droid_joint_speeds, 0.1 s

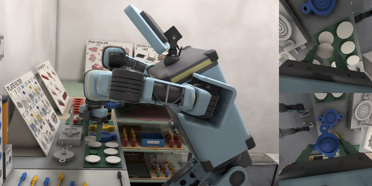R joints 137 33 -87 125 -73 92 -4, 377 -101 157, 1 1 -100, 99 11 1, 90. L joints 136 29 -105 110 -81 78 -51, 464 101 65, 0 0 -100, -78 63 0, 55. Torso joints 335. Base. Camera 467 1207 484, -16 -97 -20, -99 14 9

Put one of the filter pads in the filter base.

[0.23, 0.20, 0.13, 0.10, 0.27, 0.10, 0.37, 0.27, 0.09, -0.40, 0.10, -0.41, 0.22, 0.10, 0.60, 0.53, -0.006, 0.000, 0.000, 0.00]
